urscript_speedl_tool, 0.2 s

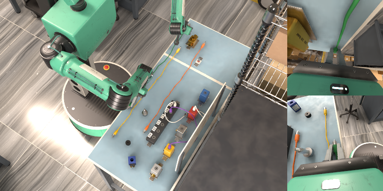R -122 1740 794, -39 70 -59, -84 -1 55, 13. L 226 1742 1322, 38 71 59, -84 0 55, 13. Base. Camera 1759, -3 90 44, 100 3 0

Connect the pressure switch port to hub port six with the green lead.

speedl(in_tool([0.054, -0.022, -0.035, -0.01, -0.10, -0.01]), a=5) # right
rq_move(254) # right
speedl(in_tool([-0.032, -0.002, -0.056, 0.01, 0.09, -0.01]), a=5) # left
rq_move(255) # left
set_base([0.000, 0.000, 0.00])
